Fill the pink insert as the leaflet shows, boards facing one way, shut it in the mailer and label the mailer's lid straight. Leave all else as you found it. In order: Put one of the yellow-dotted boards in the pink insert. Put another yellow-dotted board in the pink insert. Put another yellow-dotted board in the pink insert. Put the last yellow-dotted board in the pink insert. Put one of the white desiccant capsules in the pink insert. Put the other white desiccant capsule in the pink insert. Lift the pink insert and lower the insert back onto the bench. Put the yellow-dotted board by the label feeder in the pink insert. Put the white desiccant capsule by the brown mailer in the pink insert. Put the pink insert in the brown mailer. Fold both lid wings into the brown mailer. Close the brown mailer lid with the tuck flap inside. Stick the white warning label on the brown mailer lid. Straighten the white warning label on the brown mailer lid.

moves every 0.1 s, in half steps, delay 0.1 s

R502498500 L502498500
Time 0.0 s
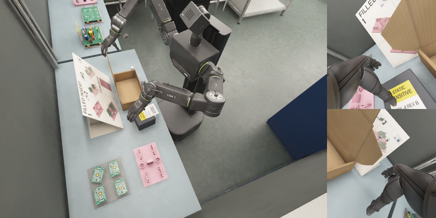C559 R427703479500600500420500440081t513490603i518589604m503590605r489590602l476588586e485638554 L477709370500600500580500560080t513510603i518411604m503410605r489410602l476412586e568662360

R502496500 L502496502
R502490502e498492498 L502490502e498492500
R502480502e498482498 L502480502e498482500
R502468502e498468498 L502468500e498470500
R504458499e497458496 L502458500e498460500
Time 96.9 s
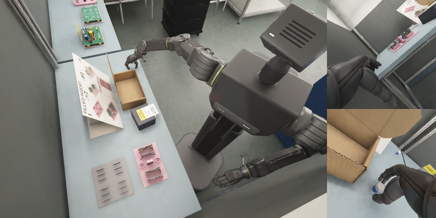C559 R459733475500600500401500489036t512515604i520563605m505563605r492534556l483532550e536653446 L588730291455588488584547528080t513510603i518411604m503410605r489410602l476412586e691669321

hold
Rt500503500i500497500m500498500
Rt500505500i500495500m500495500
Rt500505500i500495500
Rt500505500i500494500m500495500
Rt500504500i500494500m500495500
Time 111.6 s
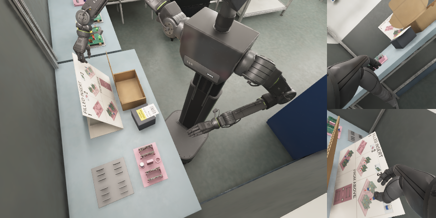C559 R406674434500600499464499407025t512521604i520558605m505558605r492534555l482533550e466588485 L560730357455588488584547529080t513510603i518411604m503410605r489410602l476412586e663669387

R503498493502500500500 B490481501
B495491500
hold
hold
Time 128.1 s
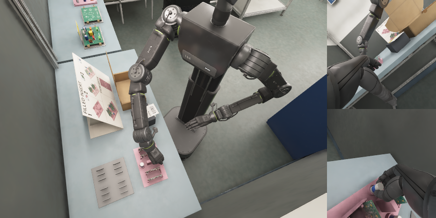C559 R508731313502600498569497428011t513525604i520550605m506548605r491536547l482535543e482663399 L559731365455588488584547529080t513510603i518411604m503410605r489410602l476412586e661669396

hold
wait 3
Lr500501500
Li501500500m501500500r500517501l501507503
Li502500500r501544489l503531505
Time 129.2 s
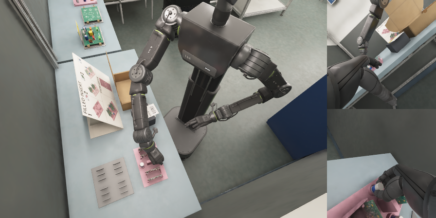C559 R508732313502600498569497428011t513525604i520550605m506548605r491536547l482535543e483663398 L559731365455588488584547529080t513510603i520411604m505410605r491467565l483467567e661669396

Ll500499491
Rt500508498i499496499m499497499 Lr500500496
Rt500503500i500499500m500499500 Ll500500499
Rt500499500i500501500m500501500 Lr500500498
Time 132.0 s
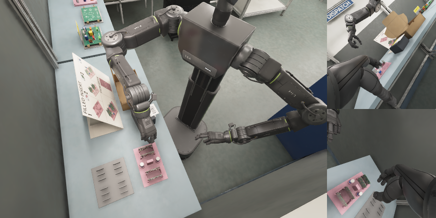C559 R494672325485598489555499416025t513521604i520558606m506558605r492534555l482533550e453631415 L569719336451587493587548493080t513511603i520411604m505410605r492467556l482467550e663640343

R466554617466522477500 L492478449489508483500
R469564614466522477500 L490478449489506483500
R471568616464522475500 L488478451487506482500
R471570616464522475500 L488478451487506482500
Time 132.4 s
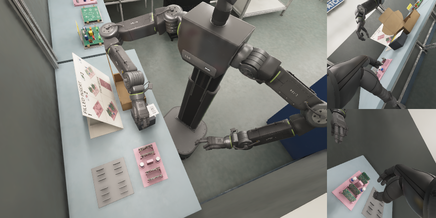C559 R488679342494596472542477412025t513521604i520558606m506558605r492534555l482533550e446641441 L568716327459591491591540485080t513511603i520411604m505410605r492467556l482467550e660634337

R471572616464522475500 L488478451487506482500
R471572614466522477500 L488478449489506481500
R474568607468520479500 L489480453489504483500
R479564598471516482500 L489482457490504485500
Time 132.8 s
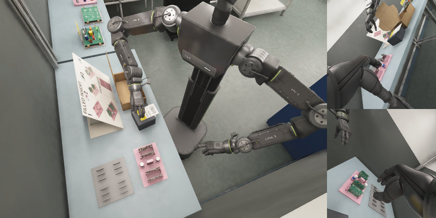C559 R484690360502588453525454415025t513521604i520558606m506558605r492534555l482533550e450650469 L566713319468594486593529479080t513511603i520411604m505410605r492467556l482467550e657631333

R481556584475514486500 L492486463492502487500
R487540559 L496490474495502491500
R491524532
L501498496498500498500
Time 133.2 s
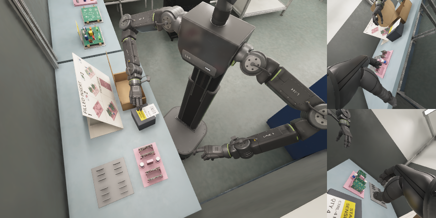C559 R481698373506580440514440421025t513521604i520558606m506558605r492534555l482533550e462658488 L565711313475595482595521476080t513511603i520411604m505410605r492467556l482467550e655631331

hold
hold
hold
R501498504
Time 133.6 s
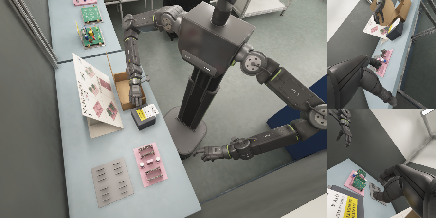C559 R480700374505580440513440421025t513521604i520558606m506558605r492534555l482533550e464659489 L565711312475595481595520476080t513511603i520411604m505410605r492467556l482467550e655631331

L501498504
L503496506
hold
hold
hold
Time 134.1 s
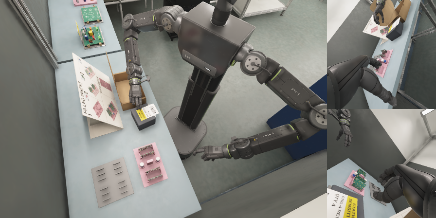C559 R480700374505580440513440421025t513521604i520558606m506558605r492534555l482533550e464659490 L565710312475595481595520476080t513511603i520411604m505410605r492467556l482467550e655631332

hold
B499501496
B498503487
B496506474
B494509461
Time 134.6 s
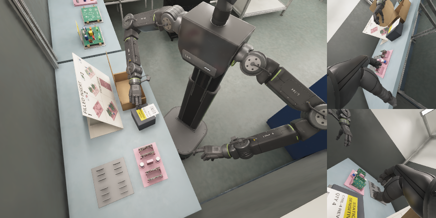C559 R480700376504580440512440421025t513521604i520558606m506558605r492534555l482533550e465659491 L564710313475595482595520475080t513511603i520411604m505410605r492467556l482467550e655630330

B492512450
B491515440
B490517432
B489519426
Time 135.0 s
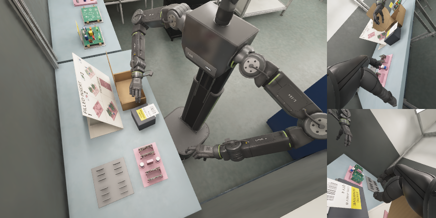C559 R478700388496580440501440420025t513521604i520558606m506558605r492534555l482533550e480659504 L553710314473595485590520462080t513511603i520411604m505410605r492467556l482467550e645630319

L500500500 B488519422
B488520420
B489520420
B489519422
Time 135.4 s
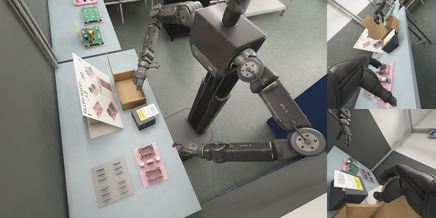C559 R480700408483580442483440422025t513521604i520558606m506558605r492534555l482533550e507659521 L537710319470595492580520443080t513511603i520411604m505410605r492467556l482467550e628631304

B489517427
B490516434
B492514443
B493512453
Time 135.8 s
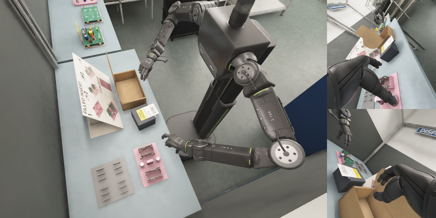C559 R485700427471580447467440428025t513521604i520558606m506558605r492534555l482533550e536659531 L522710328469595498566520427080t513511603i520411604m505410605r492467556l482467550e607631294

B494509464
B496506477
B499502490
hold
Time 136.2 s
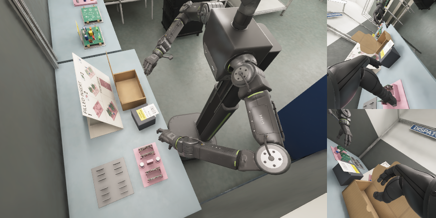C559 R490700435465580451459440432025t513521604i520558606m506558605r492534555l482533550e552659534 L515710333469595502557520421080t513511603i520411604m505410605r492467556l482467550e596631290

hold
hold
hold
hold
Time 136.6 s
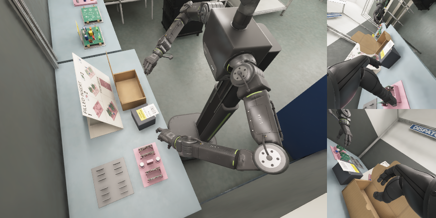C559 R490700436465580451459440432025t513521604i520558606m506558605r492534555l482533550e552659534 L514710334469595502557520420080t513511603i520411604m505410605r492467556l482467550e596631290

L478504461490512500500t500495501i500508501m500505500
L450510425481524497500t500490501i500513501m500511500
L429514394473532496500t500489501i500514501m500512500
L424518388471534494500t500487500i500512500m500512500
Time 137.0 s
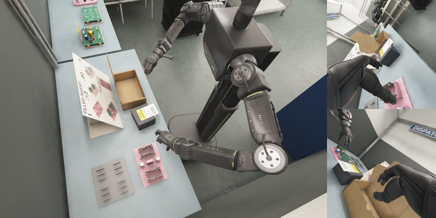C559 R490700436465580451459439432025t513521604i520558606m506558605r492534555l482533550e552659534 L512711329470595499553516417076t513506604i520418605m505415605r492467556l482467550e594632290

L436536403475528496500t500488500i500511500m500512500
L454552426479522497500t500488500i500511500m500512500
L475546457t500487500i500511500m500512500
Lt500489500i500505500m500510500
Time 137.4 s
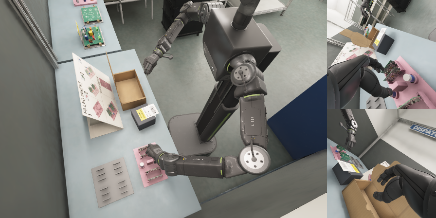C559 R490700436465580451459440432025t513521604i520558606m506558605r492534555l482533550e552659534 L500718311471595491537502407043t513490605i520435606m505432605r492467556l482467550e584642292

Lt500497500i500504500m500505500
Lt500497500i500502500m500504500
Lt500497499i500504499m500502499r500499499
Lt501484496i499509498m500508497r500500498l500500498
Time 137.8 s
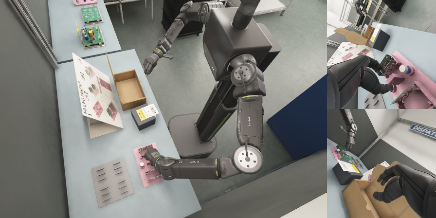C559 R490700436465580451459440432025t513521604i520558606m506558605r492534555l482533550e552659534 L499720309471595489536501407031t513483605i520440606m505439605r492467556l482467550e583643292

Lt500498500i500501500m500501500r500499500l500500499
Lt501490498i500504499m500505499r500500499l500500499
L500498500t499507502i501495501m500496502r500500501l500500501
hold
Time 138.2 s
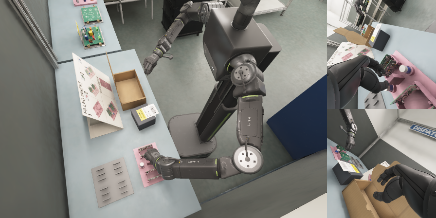C559 R490700436465580451459440432025t513521604i520558606m506558605r492534555l482533550e552659534 L499720309471595489536500407018t513475603i519444605m505444604r492466555l482467549e583643292

hold
hold
hold
L500518502500502500500
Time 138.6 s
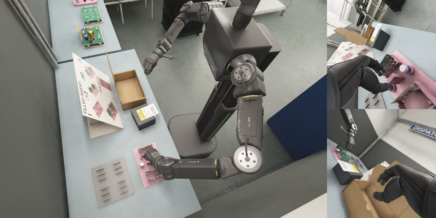C559 R490700436465580451459440432025t513521604i520558606m506558605r492534555l482533550e552659534 L499720309471595489536500407027t512480605i520441605m505441605r492466556l482467550e583643292

L500536502
L500550502
L500548502
L502534502
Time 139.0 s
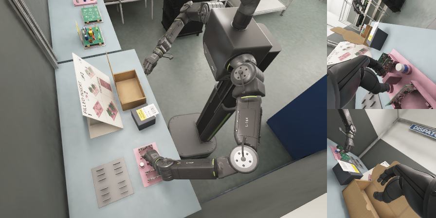C559 R490700436465580451459440432025t513521604i520558606m506558605r492534555l482533550e552659534 L499726309471595490535501406027t512480605i520441605m505441605r492466556l482467550e581646293

hold
hold
hold
hold
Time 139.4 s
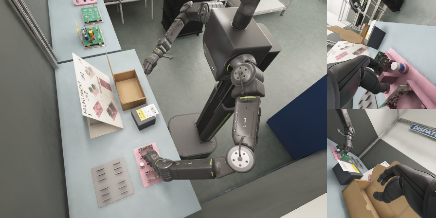C559 R490700436465580451459440432025t513521604i520558606m506558605r492534555l482533550e552659534 L499729309471595490535500406027t512480605i520441605m505441605r492466556l482467550e580648294

Lt500494500i500505500m500506500
hold
Lt500494500i500505500m500506500
Lt500495500i500505500m500506500
Lt500495500i500505500m500506500
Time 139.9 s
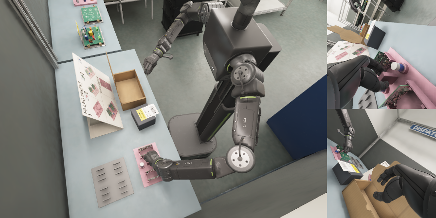C559 R490700436465580451459440432025t513521604i520558606m506558605r492534555l482533550e552659534 L499729309471595489535500406016t512475605i520445605m505446606r492466556l482467550e580648294

Lt500495500i500505500m500501500
Lt500500499i500504500m500500499
Lt501493498i499503499m500505498r500500499
Lt502486495i498506497m499509496r500500498l501500498
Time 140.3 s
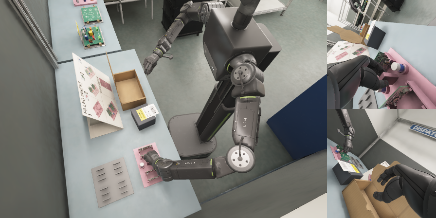C559 R490700436465580451459440432025t513521604i520558606m506558605r492534555l482533550e552659534 L499729310471595489535500406011t512473605i520449606m506449606r492466555l482467550e580648294

Lt502481493i498508496m499511496r500500497
L502484500
L500456502i499508497r500500498l501500498
L501428506502500502500r500500498
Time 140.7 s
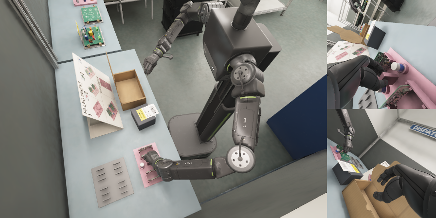C559 R490700436465580451459440432025t513521604i520558606m506558605r492534555l482533550e552659534 L499728309471595489535500406009t513471604i520449605m505450606r492467553l483467548e580648294

L504408516507500505500r500500498l500500498
L511402531516500510500
L516406552527500516500r500500498l500500498
L519416568536500523500
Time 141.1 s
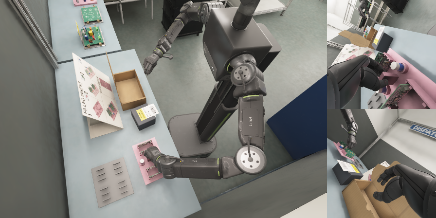C559 R490700436465580451459440432025t513521604i520558606m506558605r492534555l482533550e552659534 L499714312468595494535506407009t513471604i520449605m505450606r492467551l482467546e584641292

L520428576542500526500
L520436578545502529500t501483493r500499498l500499498
L520440576545502529500
L518442578545500529500
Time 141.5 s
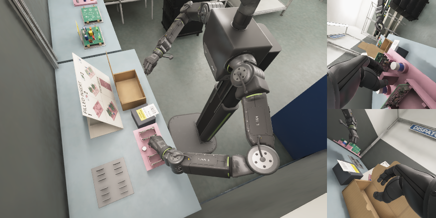C559 R490700436465580451459440432025t513521604i520558606m506558605r492534555l482533550e552659534 L502701327453587517531535412009t513471604i520449605m505450606r492466548l482466544e592636290

L518444576545500529500
L517444580545500529500t500483494r499499499l500499499
L515444585545500529500
L511444599543500528500
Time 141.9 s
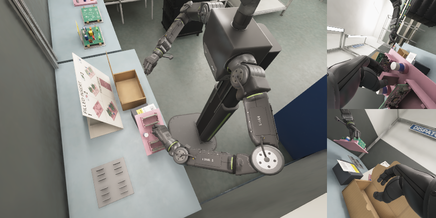C559 R490700436465580451459440432025t513521604i520558606m506558605r492534555l482533550e552659534 L504693338442573535525557422009t512471604i520449605m505450606r492465548l482466543e595636290

L506446614540500524500
L494452629531500519500
L483462638
L469478640505500503500
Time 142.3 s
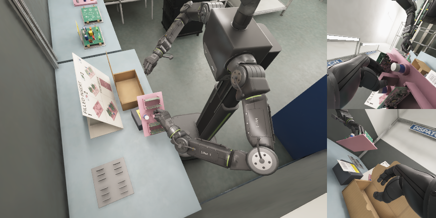C559 R490700436465580451459440432025t513521604i520558606m506558605r492534555l482533550e552659534 L504684357433557548517574435009t511472604i520450605m505450606r491465547l482465543e596642292

L457492642491500495500
L447504638478500487500
L439514631468500479500
L436522621462500476500
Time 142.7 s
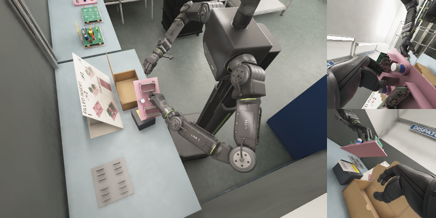C559 R490700436465580451459440432025t513521604i520558606m506558605r492534555l482533550e552659534 L496684380435561545519570432009t511472604i520450605m505450606r491465547l482465543e586655297

L437526613457500472500e314452539
L438530607453500473500t503482494i499507498m500510495r500499500e313440560
L437532605451500471500e316432581
L437532605451500473500e322424605
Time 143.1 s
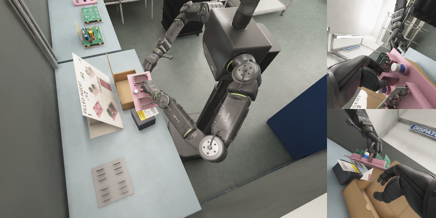C559 R490700436465580451459440432025t513521604i520558606m506558605r492534555l482533550e552659534 L486690399446579530528550418009t511472604i520450605m506450606r491465547l482465543e557651303

Ri500501500 L436532607453500473500
L437530613455500473500
Ri501506500m501509502 L440530625455500471500t510475493m499505498
Ri502513502m501520506 L444536620456500475500
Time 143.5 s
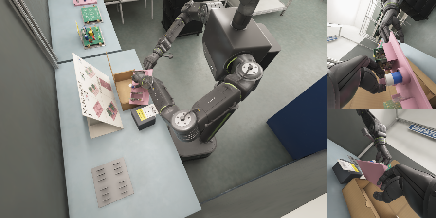C559 R490700438464579450459439433009t513521604i518546603m504539598r492534555l482533550e554658535 L474696413460591509534524409008t501478604i518461602m506454604r491464547l482465542e531639320

R500498500500500500500i502521504m502527509 L515492481507500505500
Ri501511502m501513503 L523474430521496517500t514480495m498510495
Ri499500500m500502500 Lt506484495i499504498m498513493
R511496492i500497500m499496499 Lt497484494i498511495m499509495
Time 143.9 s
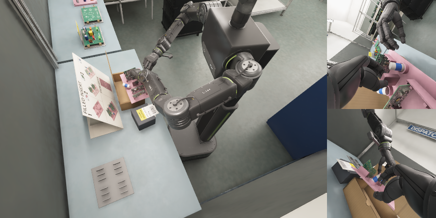C559 R489701439464578449459438433029t512521604i520562606m506563606r492534555l482533550e554659534 L473696416462592507534521409009t513472605i520450605m505451606r491464547l482465542e524634328

Ri500497500 L504494489t494484494
Rm500497500
Li499507497m500510494
Li499504499m500512494
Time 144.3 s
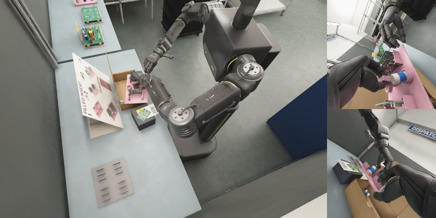C559 R490701438464579450459438433025t512521604i520558606m505559605r492534555l482533550e555659535 L473696413460591509534524409007t503473604i519456603m505450606r491464547l482465542e528636323

hold
hold
R516494512
R528490536
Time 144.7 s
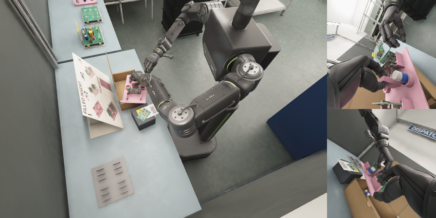C559 R490700438464579450459438433025t512521604i520558606m505558606r492534555l482533550e555659535 L474695413460591509534524409007t503473603i519455604m505450605r491464547l482465542e528636323

R532484562
R528482577
R512484587 L515496492
R494486594 L529494479
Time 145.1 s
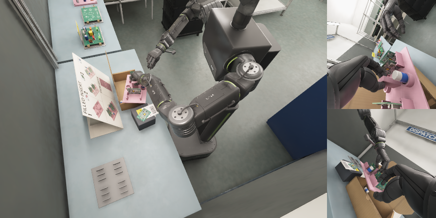C559 R494698448464579450459438433025t512521604i520558606m505558606r492534555l482533550e561653539 L474695413460591509534524409007t503473603i519455604m505450605r491464547l482465542e528636323

R479490600 L541492463500500502500
R471490602 L547492452502500502500
R470490604 L549494438507500505500
R470488604 L547496424509502509500
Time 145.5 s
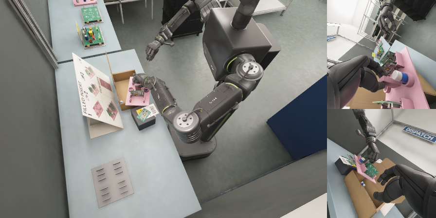C559 R491697464465579449459438433025t512521604i520558606m505558606r492534555l482533550e566643543 L479695407459591510534525409007t503473603i519455604m505450605r491464547l482465542e532637318

R476490581 L545500412512502512500
R487492549 L542502406514502512500
L542504404516502514500
L540506405516502514500
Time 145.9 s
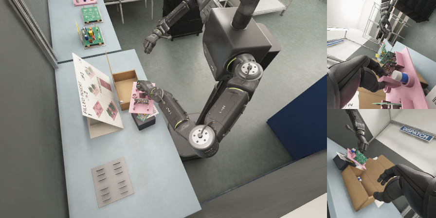C559 R487695476464579449459438433025t512521604i520558606m505558606r492534555l482533550e566638544 L486695394454587516532533411007t503473603i519455603m505450605r491464547l482465542e546640306

L542506404516502514500
R502500500 L540506405514502514500
L540506405514500512500
L538506405514500512500
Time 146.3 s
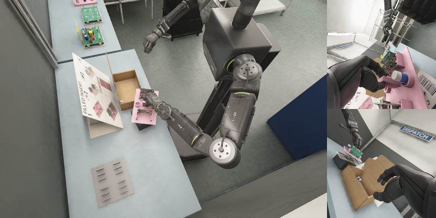C559 R487695477464579450459438433025t512521604i520558606m505558606r492534555l482533550e567637544 L492695379447581524528544414007t502472603i519456603m505450606r491464547l482465542e563641296

L536506405514500512500
L536506403512498510500
L532508404509496509500
L530508404507494507500i500502499
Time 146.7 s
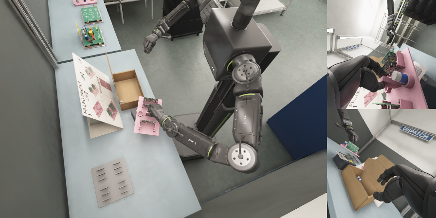C559 R487695477464579450459438433025t512521604i520558606m505558606r492534555l482533550e566637544 L497696363442576530525551418007t502472603i519456603m505450606r491464547l482465542e578640292

L526510405505492505500
L524510405502490502500
L517510404498486498500
L515512404495484497500
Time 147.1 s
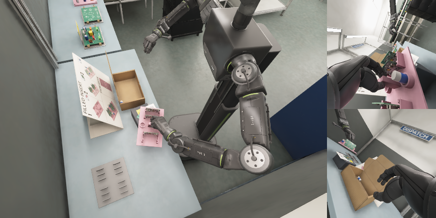C559 R487695477464579450459438433025t512521604i520558606m505558606r492534555l482533550e566637544 L501698348439574529528554421007t502472603i519456603m505450606r491464547l482465542e587636290

L510512407493482493500
L505512412491480491500
L502512419486478488500
L499512427486478488500
